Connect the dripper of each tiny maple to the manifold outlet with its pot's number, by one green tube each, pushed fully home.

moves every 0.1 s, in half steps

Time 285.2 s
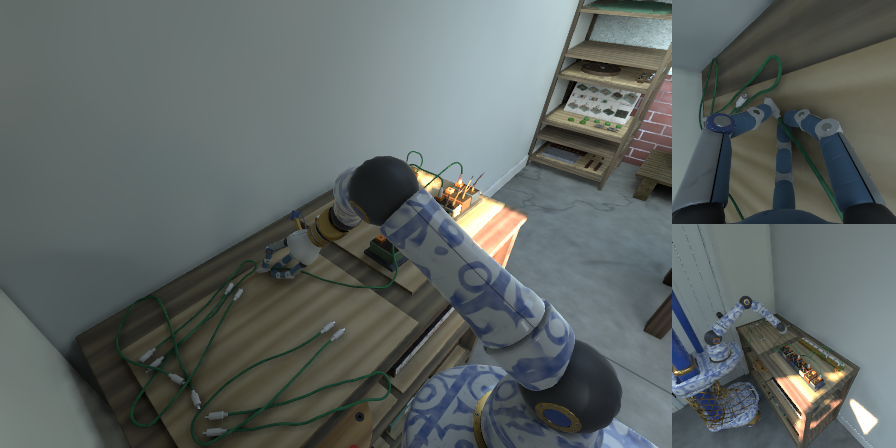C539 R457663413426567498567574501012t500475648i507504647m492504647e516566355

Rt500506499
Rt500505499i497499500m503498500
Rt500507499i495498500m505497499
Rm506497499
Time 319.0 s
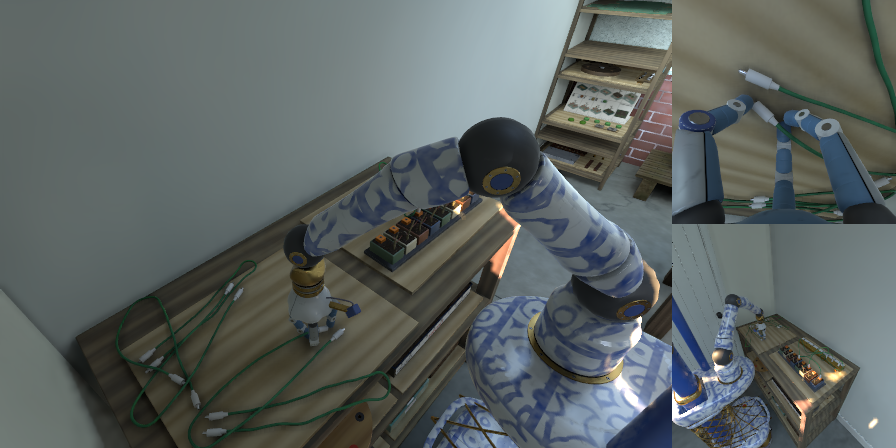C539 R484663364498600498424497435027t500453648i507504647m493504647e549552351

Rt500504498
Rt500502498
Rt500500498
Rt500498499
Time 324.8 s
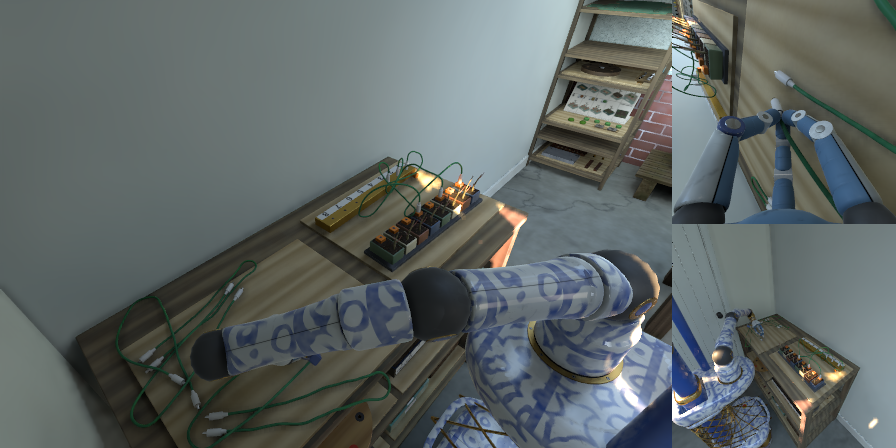C539 R483660363547565559439573468001t500486647i506503649m494502648e530592327

R499482512498502502500
R498460528498502504500
R500432546497502508500
R499414558497504510500
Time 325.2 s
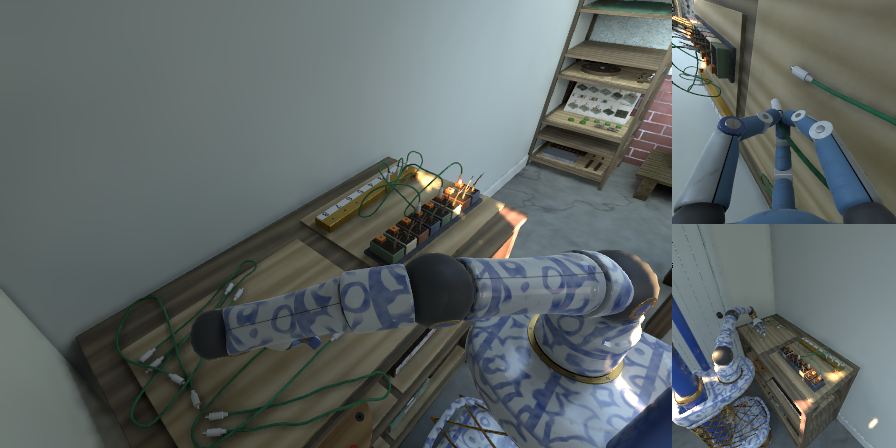C539 R482652368546568557436570468001t500486647i506503649m494502648e532585330

R498402568497504512500e518434529
R494402577495504514500e519440535
R495406585495506516500e518446545
R496416593495506516500e515456553
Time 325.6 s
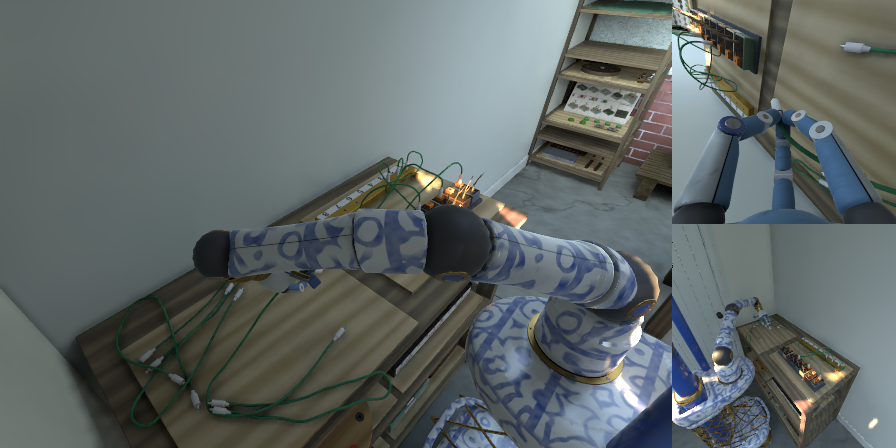C539 R481632384540574553428562468001t500486647i506503649m494502648e535572338

R494428601494506519500e511464559
R493438607494508519500
R494448613492508521500
R494458615492508521500
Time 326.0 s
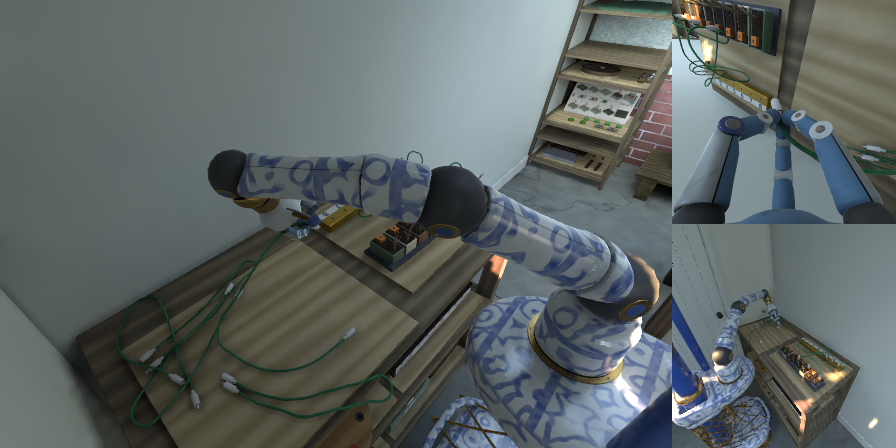C539 R479618406532582547419549469001t500486647i506503649m494502648e537567352

R500462614492508521500
R506464614492508521500
R519466609492508523500
R533470606490510523500
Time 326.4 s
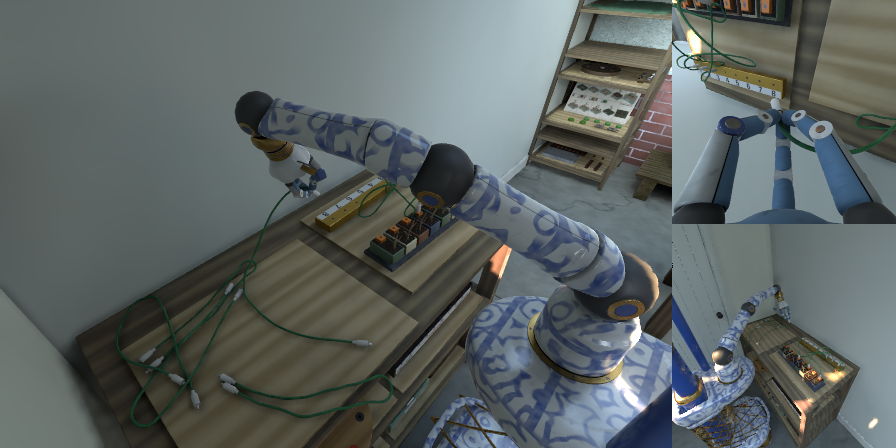C539 R481611430522589539410534472001t500486647i506503649m494502648e539568370

R543474603488510523500
R547480602488512525500
R553488600486512525500
R559492599486512525500
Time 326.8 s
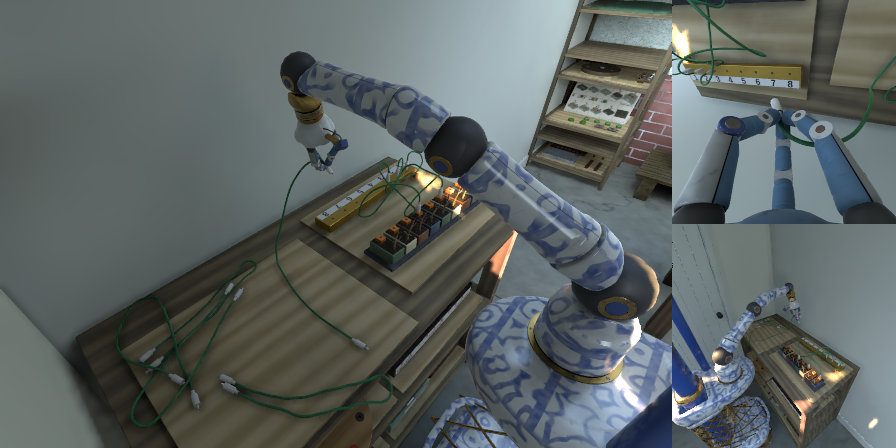C539 R490607451508595529404515478001t500486647i506503649m494502648e548564384

R566496597486512523500
R572498592484514523500
R578504588484514523500
R580514586484512523500
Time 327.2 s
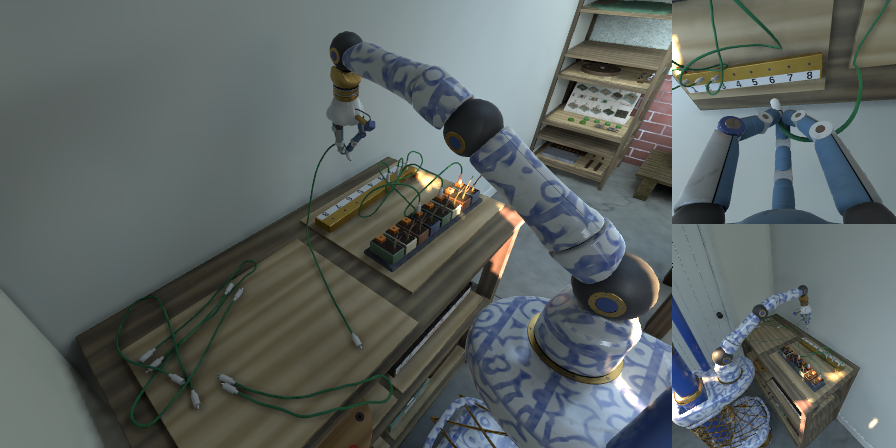C539 R505607471494598518401496487001t500486647i506503649m494502648e559563398

R573536578486512519500
R562564573485510517500
R541594559489508513500
R524612544493506509500
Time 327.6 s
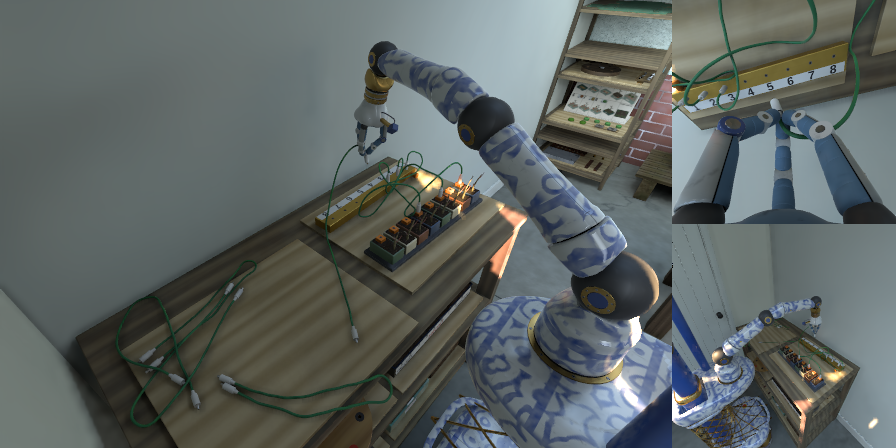C539 R517617485483598509401484495001t500486647i506502649m494502648e568567410

R510612527496504504500e495528516
R506600518498502502500e491524509
R503572510500500502500
R502542504500500502500
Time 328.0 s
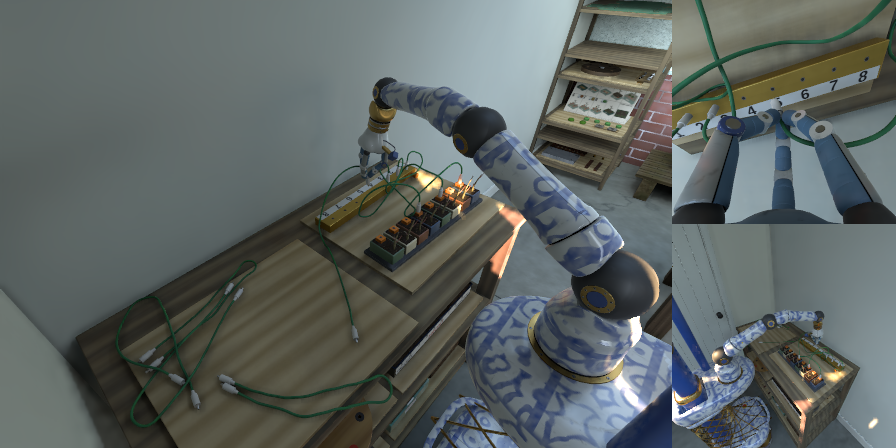C539 R519640490480598506402480497001t500486647i506502649m494502648e567573413

R502520502
R500510502
hold
R500502500
